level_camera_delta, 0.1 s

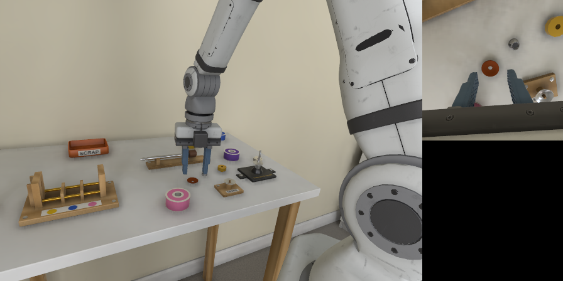R -16 283 558, 0 100 0, 97 0 23, 43. Base. Camera 324, 3 34 94, 100 -9 0

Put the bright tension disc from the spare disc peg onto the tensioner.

R528488491500506500500 B500500500
